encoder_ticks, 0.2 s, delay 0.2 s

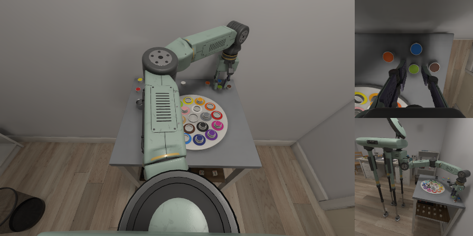R joints -15 100 96 68 79 89 127, 822 -211 832, 0 0 -100, -1 -100 0, 36. Torso joints 603. Base. Head 1 53. Camera 230 1 1324, 60 1 -80, 2 -100 0
1882,3184,3135,2824,2945,3059,3497,36,603,0,0,2048,2059,2651

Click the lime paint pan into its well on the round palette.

1882,3180,3138,2826,2949,3053,3495,0,603,0,0,2048,2057,2651
